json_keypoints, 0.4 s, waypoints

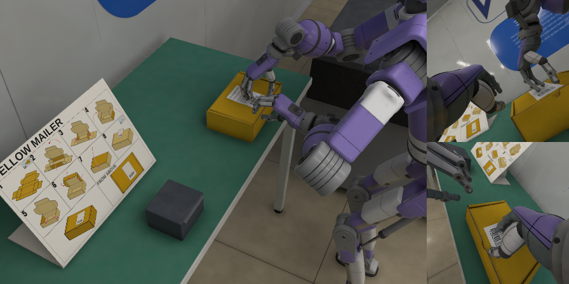R 461 52 897, -13 0 -99, 79 61 -10, 47, tips 15 19 124, 21 74 126, 3 89 128, -13 75 122. L 410 172 936, 82 -5 -58, -58 4 -82, 20, tips 15 -29 124, 21 -64 126, 4 -64 125, -12 -64 122. Base. Camera 56 1184 1821, 33 -65 -69, -89 -45 -1
{"right": {"points": [476.4, 51.4, 1016.2, 434.2, 31.5, 900.6, 487.3, 72.3, 893.8], "thumb": [15.3, 19.3, 124.4], "index": [20.7, 74.1, 125.8], "middle": [3.0, 89.2, 127.9], "ring": [-12.9, 74.7, 121.6]}, "left": {"points": [311.7, 178.6, 1005.6, 397.9, 173.0, 919.9, 421.2, 171.3, 952.9], "thumb": [14.5, -28.9, 124.1], "index": [21.1, -64.3, 125.6], "middle": [3.7, -64.3, 124.9], "ring": [-12.4, -64.4, 121.7]}, "base": [0.0, 0.0, 0.000]}

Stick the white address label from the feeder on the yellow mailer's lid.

{"right": {"points": [495.7, 70.1, 1008.6, 451.1, 56.2, 894.2, 501.6, 86.5, 886.2], "thumb": [15.2, 19.4, 124.4], "index": [20.7, 74.0, 125.8], "middle": [5.0, 73.1, 126.4], "ring": [-12.1, 75.3, 122.0]}, "left": {"points": [318.4, 225.4, 1017.1, 400.2, 217.5, 927.3, 425.2, 215.2, 959.7], "thumb": [14.4, -29.0, 124.1], "index": [21.1, -64.4, 125.6], "middle": [3.7, -64.4, 124.8], "ring": [-12.4, -64.2, 121.0]}, "base": [0.0, -0.1, 0.000]}
